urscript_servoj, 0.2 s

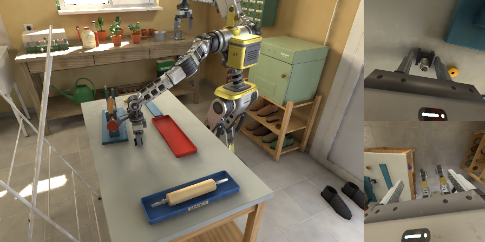R joints 126 3 -100 67 -54 96 -116, 436 31 412, 0 0 -100, 0 -100 0, 110. L joints 99 125 -129 62 102 -59 1, -16 709 18, 0 0 -100, 91 -41 0, 51. Torso joints 432. Base. Camera -916 1178 720, 66 -55 -51, -64 -77 0
servoj([2.1936, 0.0471, -1.7525, 1.1772, -0.9438, 1.6829, -2.0323]) # right
rq_move(0) # right
servoj([1.7199, 2.1836, -2.2560, 1.0768, 1.7792, -1.0364, 0.0192]) # left
rq_move(136) # left
set_torso([0.432])
set_base([0.000, 0.000, 0.0000])

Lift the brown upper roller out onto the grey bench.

servoj([2.1937, 0.0479, -1.7524, 1.1783, -0.9437, 1.6826, -2.0321]) # right
servoj([1.6617, 2.1986, -2.1876, 1.1167, 1.7780, -1.0610, 0.0253]) # left
